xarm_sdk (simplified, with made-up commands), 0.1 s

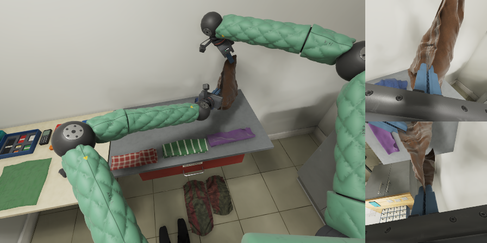R 863 -265 1149, -2 -50 -87, 100 -5 1, 2. L 836 -197 998, 68 -71 -19, -72 -69 -3, 2. Base. Camera 145 148 1645, 64 -13 -75, -28 -96 -7
right.set_servo_cartesian([862.7, -265.0, 1148.8, 179.3, 30.1, 86.7])
right.set_gripper_position(15)
left.set_servo_cartesian([836.5, -197.3, 997.9, -170.8, -78.7, -55.3])
left.set_gripper_position(15)
base.move(0.0, 0.0, 0.0)

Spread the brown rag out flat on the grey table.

right.set_servo_cartesian([861.9, -254.2, 1148.4, 179.3, 28.7, 86.2])
right.set_gripper_position(0)
left.set_servo_cartesian([836.5, -184.0, 998.1, -176.1, -79.8, -57.0])
left.set_gripper_position(0)
